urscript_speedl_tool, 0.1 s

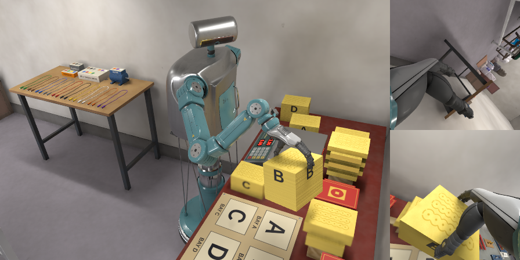R 296 729 895, 17 97 -19, 64 -26 -72, 96, tips 15 -25 116, 22 116 118, 4 117 119. L -225 1193 1900, -81 -39 43, 35 -92 -17, 96, tips 15 12 123, 21 -106 124, 4 -106 125. Base. Camera 1933, -4 54 84, 100 7 0

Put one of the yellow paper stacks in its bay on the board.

speedl(in_tool([0.000, 0.000, 0.000, 0.00, 0.00, 0.00]), a=5) # right
rq_move(0) # right
set_thumb([0.000, 0.000, 0.000]) # right
set_index([0.000, 0.000, 0.000]) # right
set_middle([0.000, 0.000, 0.000]) # right
speedl(in_tool([0.000, 0.000, 0.000, 0.00, 0.00, 0.00]), a=5) # left
rq_move(0) # left
set_thumb([0.000, 0.000, 0.000]) # left
set_index([0.000, 0.000, 0.000]) # left
set_middle([0.000, 0.000, 0.000]) # left
set_base([-0.001, 0.008, 0.01])
